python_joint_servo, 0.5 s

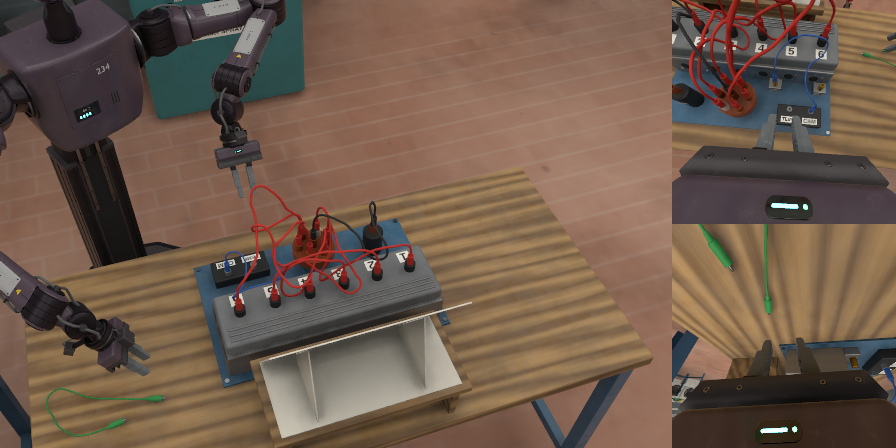R joints 48 46 -46 69 -63 -10 34, 628 -265 102, 36 38 -85, -83 55 -11, 34. L joints 100 71 -105 133 -52 -24 -60, 473 178 243, 56 -23 -79, -40 -92 -1, 21. Torso joints 801. Base. Camera 1548 -531 1590, -47 45 -76, 68 73 1
right.servo_j([0.830, 0.797, -0.809, 1.210, -1.093, -0.170, 0.602])
right.gripper.move(0.034)
left.servo_j([1.739, 1.240, -1.836, 2.327, -0.910, -0.426, -1.041])
left.gripper.move(0.021)
torso.move(0.801)
base.move(0.000, 0.000, 0.000)

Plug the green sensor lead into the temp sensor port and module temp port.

right.servo_j([0.902, 0.680, -0.828, 0.900, -1.091, -0.142, 0.608])
left.servo_j([1.739, 1.242, -1.836, 2.329, -0.910, -0.426, -1.041])
